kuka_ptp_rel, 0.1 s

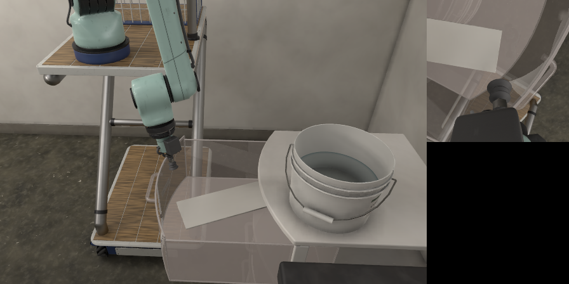R joints -34 51 9 121 22 -7 -28, 642 209 211, 16 22 -96, 70 -72 -5, 40. Camera 1288 336 769, -81 -3 -59, -4 100 0

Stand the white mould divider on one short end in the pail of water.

PTP_REL {A1 -1.88, A2 2.39, A3 -0.03, A4 -2.00, A5 2.00, A6 -1.13, A7 1.80}
